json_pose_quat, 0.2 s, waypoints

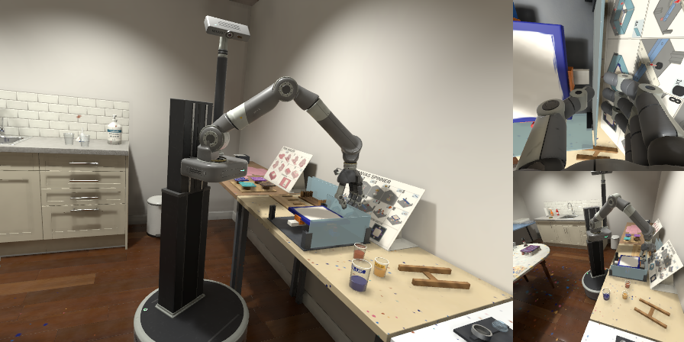R 626 337 128, 8 9 -99, 56 82 12, 13, tips 0 -19 176, 30 17 178, 0 17 179, -30 17 178. Base. Camera 937 -1028 516, -51 83 -20, 84 54 10
{"arm": {"position": [0.626, 0.337, 0.128], "rotation": [0.022, 0.296, 0.953, 0.056], "gripper": 0.013, "thumb": [0.000, -0.019, 0.176], "index": [0.030, 0.017, 0.178], "middle": [0.000, 0.017, 0.179], "ring": [-0.030, 0.017, 0.178]}, "base": [0.000, 0.000, 0.000]}

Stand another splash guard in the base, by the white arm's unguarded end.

{"arm": {"position": [0.625, 0.338, 0.148], "gripper": 0.014, "thumb": [0.000, -0.020, 0.176]}}
